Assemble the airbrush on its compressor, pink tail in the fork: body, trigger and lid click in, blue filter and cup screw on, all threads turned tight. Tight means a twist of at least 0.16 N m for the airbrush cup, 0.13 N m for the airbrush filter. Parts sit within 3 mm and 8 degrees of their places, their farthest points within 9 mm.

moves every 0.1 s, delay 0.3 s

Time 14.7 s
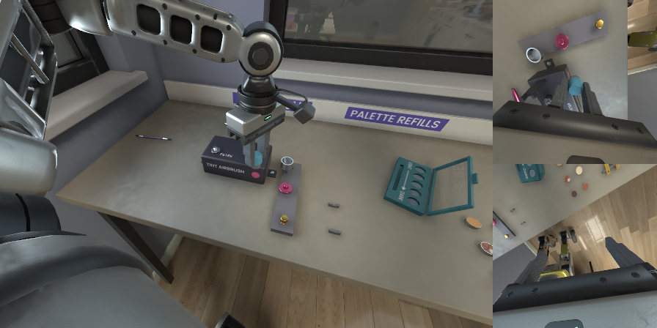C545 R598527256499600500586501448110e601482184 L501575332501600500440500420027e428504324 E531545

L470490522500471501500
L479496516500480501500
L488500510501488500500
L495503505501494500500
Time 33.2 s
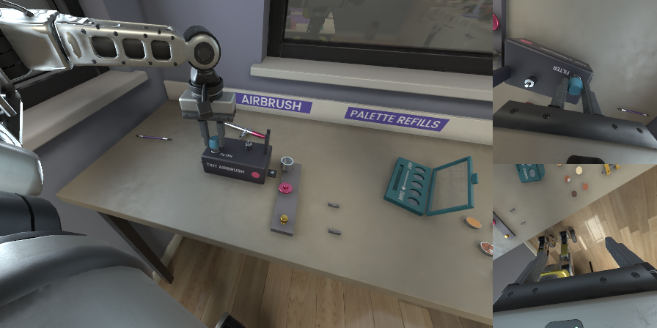C545 R598527256499600500586501448110e601481184 L480581349500600500406500533027e414517321 E531545

L500500500501555500500
L500500500500555500500e500501500
L500500501501555500500
L500500501501556500500
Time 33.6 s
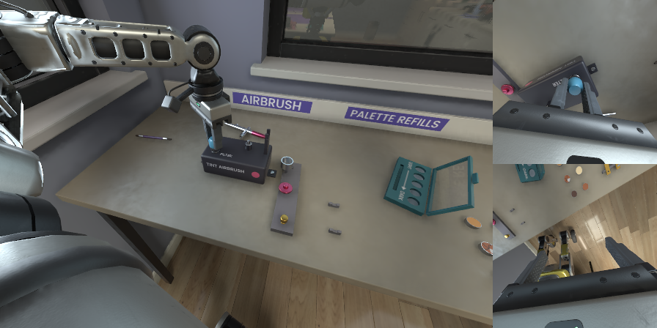C545 R598527256499600500586501448110e601481184 L480581349500600500461500592027e413518321 E531545

L500500501501556500500e500500500
L500500501501555500500
L500500501501555500500
L500500501501555500500
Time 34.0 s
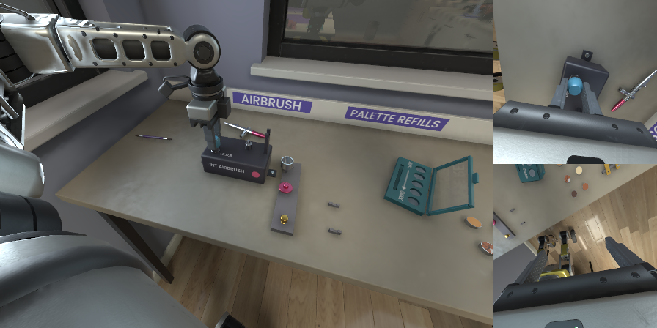C545 R598526256499600500586501448110e601481184 L480581349500600500543500590027e413519321 E531545

L500500501501555500500e498500499
L500500501501555500500
L500500501501556500500
L500500501500556500500e500499500
